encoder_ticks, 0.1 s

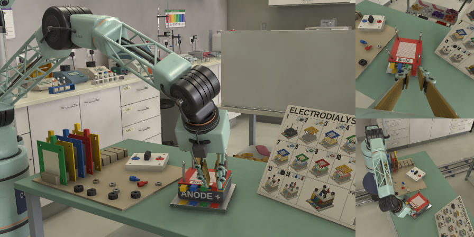R joints 32 57 55 30 84 -121, 922 -362 954, 7 54 -84, 99 -14 -1, 25. Torso joints 36. Base. Camera 1005 -1465 1397, -15 96 -23, 99 15 -3
2413,2701,2673,2386,2999,666,25,36,0,0,2048

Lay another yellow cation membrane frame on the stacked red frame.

2412,2665,2696,2364,2994,682,25,36,0,0,2048
